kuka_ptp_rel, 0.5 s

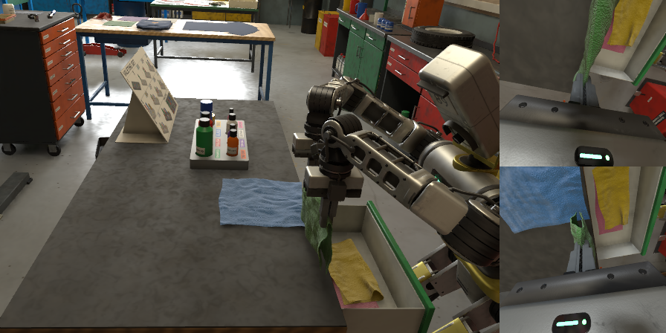R joints 119 14 -93 77 -61 96 -25, 444 -9 968, 0 9 -100, -100 -1 0, 2. L joints 119 35 -94 88 114 -104 -34, 447 159 966, 1 0 -100, -100 0 -1, 2. Torso joints 221. Base. Camera 685 892 1474, -8 -89 -46, -100 6 6

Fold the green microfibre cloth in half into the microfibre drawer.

R: PTP_REL {A1 1.56, A2 11.96, A3 1.47, A4 17.45, A5 1.42, A6 -0.89, A7 5.77}
R: GRIP(3.5)
L: PTP_REL {A1 0.58, A2 -2.84, A3 2.52, A4 9.14, A5 3.38, A6 2.66, A7 12.27}
L: GRIP(3.8)
